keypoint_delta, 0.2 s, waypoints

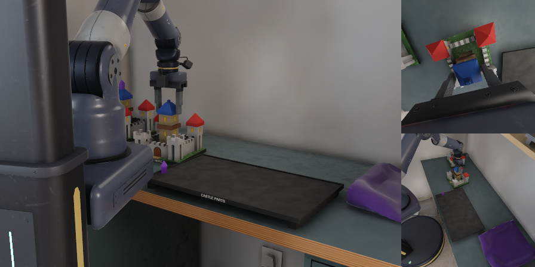R -99 314 1526, 1 100 0, 88 -1 -47, 63. Base. Camera 1202, 0 25 97, 100 -1 0

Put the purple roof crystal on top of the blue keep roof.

R500480499500499502500501502 B500500500
